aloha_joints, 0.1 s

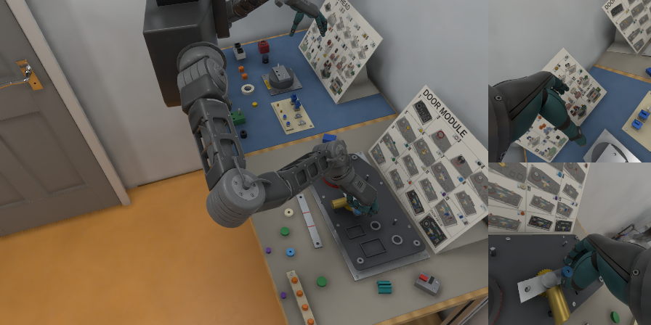R joints 27 82 -58 122 26 -67 96, 440 -425 89, 1 -1 -100, 78 -62 1, 29, tips 15 25 124, 24 69 126, 6 69 126, -10 40 66. L joints 6 42 -2 142 41 -96 25, 417 252 254, 0 -1 -100, -98 20 0, 96, tips 15 12 123, 21 -106 124, 4 -106 125, -13 -107 122. Torso joints 466. Base. Camera 109 -1035 1097, 1 64 -77, 99 -10 -8
[0.098, 0.739, -0.028, 2.472, 0.712, -1.668, 0.439, 1.00, 0.015, 0.012, 0.123, 0.021, -0.106, 0.124, 0.004, -0.106, 0.125, -0.013, -0.107, 0.122, 0.480, 1.432, -1.016, 2.128, 0.448, -1.174, 1.681, 0.30, 0.015, 0.025, 0.124, 0.024, 0.069, 0.126, 0.006, 0.069, 0.126, -0.010, 0.040, 0.066, 0.466, 0.000, 0.000, 0.000]

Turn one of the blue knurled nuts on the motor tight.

[0.099, 0.740, -0.029, 2.471, 0.711, -1.669, 0.439, 1.00, 0.015, 0.012, 0.123, 0.021, -0.106, 0.124, 0.004, -0.106, 0.125, -0.013, -0.107, 0.122, 0.449, 1.567, -1.033, 2.106, 0.510, -0.738, 1.309, 0.31, 0.015, 0.024, 0.124, 0.024, 0.068, 0.126, 0.006, 0.069, 0.126, -0.010, 0.040, 0.065, 0.466, 0.000, 0.000, 0.000]
